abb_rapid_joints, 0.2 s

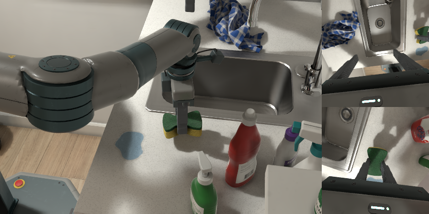R joints 90 11 -106 81 -89 74 -124, 647 7 224, 1 0 -100, 24 -97 0, 37. L joints 96 48 -84 95 -85 99 -132, 634 311 417, 0 0 -100, 0 -100 0, 128. Torso joints 812. Camera 752 -722 1001, -15 70 -70, 98 18 -3
T_ROB_R: MoveAbsJ [89.5,10.7,-105.6,81.0,-88.8,74.0,-123.8], vmax, fine, tool0;
T_ROB_R: g_MoveTo 37.1;
T_ROB_L: MoveAbsJ [95.6,47.6,-84.4,94.9,-85.4,99.3,-132.2], vmax, fine, tool0;
T_ROB_L: g_MoveTo 128.0;
Set_torso [812.3];

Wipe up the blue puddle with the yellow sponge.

T_ROB_R: MoveAbsJ [90.5,14.4,-106.7,96.4,-91.7,73.5,-109.8], vmax, fine, tool0;
T_ROB_R: g_MoveTo 35.0;
T_ROB_L: MoveAbsJ [95.6,47.6,-84.4,94.8,-85.4,99.3,-132.3], vmax, fine, tool0;
